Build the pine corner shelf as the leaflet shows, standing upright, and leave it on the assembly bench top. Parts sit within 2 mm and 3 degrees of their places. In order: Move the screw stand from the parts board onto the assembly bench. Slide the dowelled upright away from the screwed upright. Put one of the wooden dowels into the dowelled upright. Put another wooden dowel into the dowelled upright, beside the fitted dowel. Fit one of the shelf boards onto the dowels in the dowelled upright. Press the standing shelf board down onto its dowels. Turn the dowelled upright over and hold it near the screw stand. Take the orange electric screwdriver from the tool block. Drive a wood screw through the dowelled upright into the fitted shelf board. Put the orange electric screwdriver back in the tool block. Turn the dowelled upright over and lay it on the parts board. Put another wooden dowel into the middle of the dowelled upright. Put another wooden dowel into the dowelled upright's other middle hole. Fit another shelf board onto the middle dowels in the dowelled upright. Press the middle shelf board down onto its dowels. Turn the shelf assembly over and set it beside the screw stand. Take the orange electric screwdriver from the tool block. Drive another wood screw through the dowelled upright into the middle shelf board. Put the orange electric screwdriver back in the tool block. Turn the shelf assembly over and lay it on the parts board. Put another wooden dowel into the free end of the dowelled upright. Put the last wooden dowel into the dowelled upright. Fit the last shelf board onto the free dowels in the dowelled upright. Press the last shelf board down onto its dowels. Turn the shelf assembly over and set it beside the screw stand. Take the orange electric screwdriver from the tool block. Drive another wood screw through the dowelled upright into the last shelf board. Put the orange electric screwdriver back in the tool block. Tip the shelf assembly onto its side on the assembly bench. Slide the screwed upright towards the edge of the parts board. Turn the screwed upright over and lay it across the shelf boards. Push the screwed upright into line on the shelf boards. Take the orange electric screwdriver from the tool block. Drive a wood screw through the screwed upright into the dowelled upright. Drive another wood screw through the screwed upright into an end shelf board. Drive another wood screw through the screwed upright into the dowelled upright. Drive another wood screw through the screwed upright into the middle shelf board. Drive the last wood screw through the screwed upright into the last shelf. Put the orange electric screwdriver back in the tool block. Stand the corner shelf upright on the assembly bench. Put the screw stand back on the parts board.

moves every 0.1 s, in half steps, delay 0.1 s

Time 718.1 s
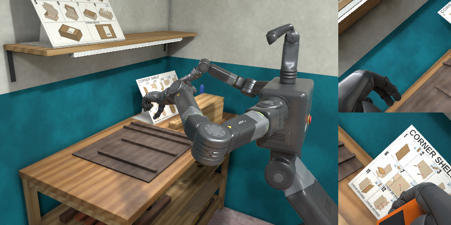C520 R526627686494600505406493534034t498521622i521567625m505574626r487567622l472568609e624608665 L485607541470591530564542436038t515480624i524427625m506427625r490460566l479461560e532591435

R504466501
R502448499
R503446497
R501450497
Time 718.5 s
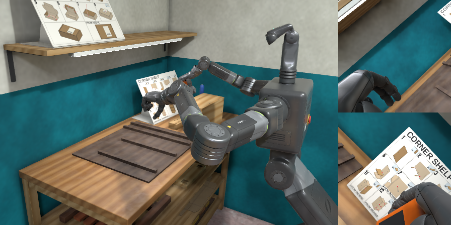C520 R526622686495600504406493534034t498521622i521567625m505574626r487567622l472568609e623606665 L484607541470591530564542436038t515480624i524427625m506427625r490460566l479461560e532591435

R502460499
R502474499
hold
hold
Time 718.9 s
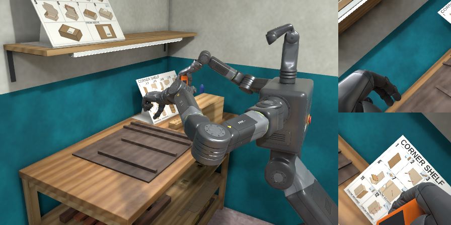C520 R526615686494600504406493534034t498521622i521567625m505574626r487567622l472568609e621603665 L484607541470591530564542436038t515480624i524427625m506427625r490460566l479461560e532591435

R502510499
R502522499
R504528499498498501500
R504522499
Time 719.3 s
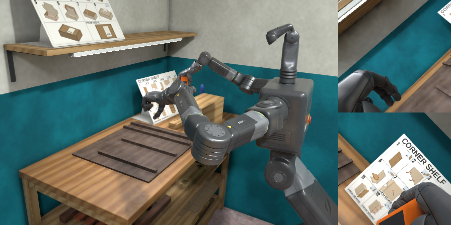C520 R526617686494600504406493534034t498521622i521567625m505574626r487567622l472568609e621604665 L485607541470591530564542436038t515480624i524427625m506427625r490460566l479461560e532591435

R504512499
hold
hold
hold
